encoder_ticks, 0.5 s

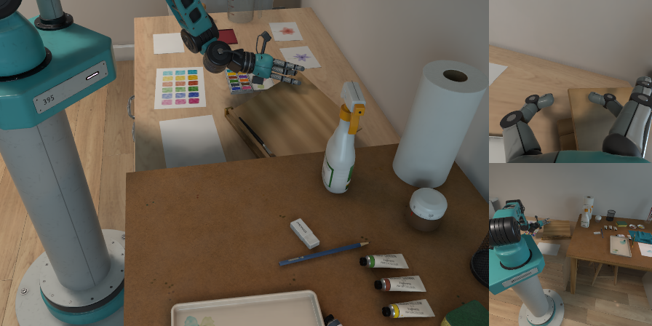R joints -74 91 74 51 -47 119, 381 601 102, 74 63 -23, 67 -65 35, 44, tips 0 -30 108, 19 86 109, 0 30 109, -19 86 109. Camera 904 -426 781, -41 61 -67, 82 57 2
1207,3088,2886,2629,1518,3405,44,0,-30,108,19,86,109,0,30,109,-19,86,109

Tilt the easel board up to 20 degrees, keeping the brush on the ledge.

1144,3020,2945,2678,1759,3597,31,0,-24,108,19,86,109,0,21,109,-19,86,109
